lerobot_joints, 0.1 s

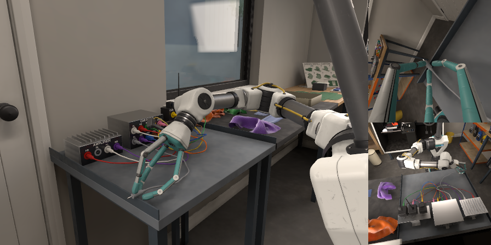R joints 123 33 -92 109 -64 44 -22, 529 185 34, 0 76 -65, 0 -65 -76, 18, tips 0 -18 199, 13 6 199, -13 6 199. Torso joints 98. Base. Camera 88 523 357, 64 -72 -26, -75 -66 0
{"j1.pos": 122.8, "j2.pos": 32.9, "j3.pos": -92.3, "j4.pos": 108.5, "j5.pos": -64.5, "j6.pos": 43.6, "j7.pos": -21.7, "grip.pos": 11, "thumb_x.pos": 0.0, "thumb_y.pos": -17.6, "thumb_z.pos": 199.5, "index_x.pos": 13.3, "index_y.pos": 6.3, "index_z.pos": 199.1, "middle_x.pos": -13.1, "middle_y.pos": 6.2, "middle_z.pos": 199.1, "t1.pos": 97.7, "forward.pos": 0.0, "left.pos": 0.0, "turn_left.pos": 0.0}

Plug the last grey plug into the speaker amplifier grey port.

{"j1.pos": 116.0, "j2.pos": 36.7, "j3.pos": -90.4, "j4.pos": 111.4, "j5.pos": -65.0, "j6.pos": 37.2, "j7.pos": -26.4, "grip.pos": 10, "thumb_x.pos": 0.0, "thumb_y.pos": -14.4, "thumb_z.pos": 198.8, "index_x.pos": 13.7, "index_y.pos": 6.8, "index_z.pos": 199.1, "middle_x.pos": -13.5, "middle_y.pos": 6.6, "middle_z.pos": 199.0, "t1.pos": 97.5, "forward.pos": 0.1, "left.pos": 0.2, "turn_left.pos": 0.0}
